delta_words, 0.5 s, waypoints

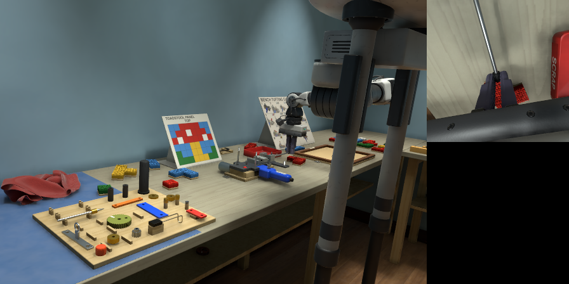R 363 330 1510, 1 100 0, -73 1 68, 10. Base. Camera 397, 1 20 98, 100 -7 0

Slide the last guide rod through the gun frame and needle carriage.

R left 51 down 7 near 55 close 10 B500500500
